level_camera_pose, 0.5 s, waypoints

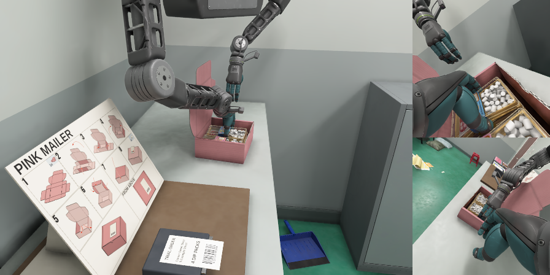R 139 408 1379, 3 99 14, -27 15 -95, 31, tips 15 24 124, 21 70 125, 3 69 125, -13 71 122. L 98 507 1210, 4 99 14, -27 14 -95, 70, tips 15 -5 124, 21 -90 125, 4 -89 125, -12 -87 122. Base. Camera 1358, 1 40 92, 100 -1 0
R535602595503599514473515405031t500500500i500500500m500500500r500500500 L525627553504599514473514405070t500500500i500500500m500500500r500500500 B500500500

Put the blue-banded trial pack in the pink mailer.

Rt500499500i500499500r500501500 L524627552504599514473514405083t500508500i500494500m500495500r500492500
